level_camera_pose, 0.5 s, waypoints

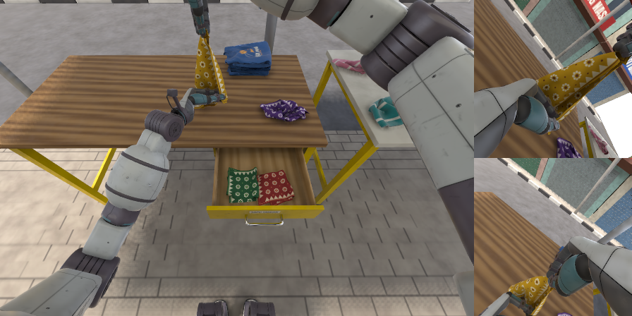R -105 242 631, 0 100 -2, -15 2 99, 0, tips 22 54 151, 31 65 153, 6 66 153. L -68 452 590, 90 18 40, 43 -20 -88, 0, tips 21 -49 155, 31 -65 156, 6 -62 155. Base. Head 0 56. Camera 1407, 0 83 56, 100 0 0
R474561408500600498485502599000t500500500i500500500m500500500 L483613398590518540543480412000t500500500i500500500m500500500 B500500500 E500500

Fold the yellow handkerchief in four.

R474560408t503518492i498487494m500495497 L483613398590518539542480411000t504468486i498523490m501510494
